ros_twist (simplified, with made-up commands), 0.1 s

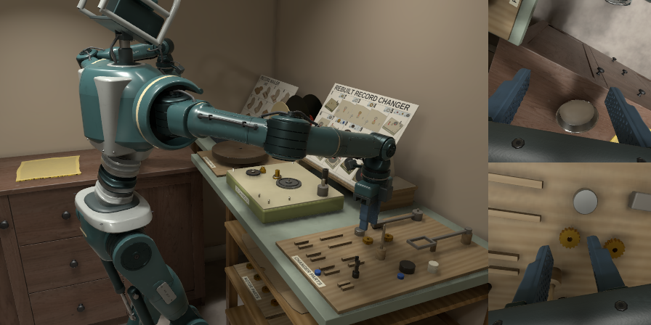R 436 -543 72, 0 1 -100, 99 12 0, 37. L 309 329 252, 0 0 -100, -100 1 0, 80. Base. Camera -397 -1093 583, 57 75 -35, 80 -60 1

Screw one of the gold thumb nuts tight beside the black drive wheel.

right_twist: {linear: {x: 0.001, y: -0.014, z: -0.024}, angular: {x: 0.00, y: 0.00, z: 0.00}}
right_gripper: {position: 0.037}
left_twist: {linear: {x: 0.000, y: 0.000, z: 0.000}, angular: {x: 0.00, y: 0.00, z: 0.00}}
left_gripper: {position: 0.080}
cmd_vel: {linear: {x: 0.000, y: 0.000}, angular: {z: 0.00}}
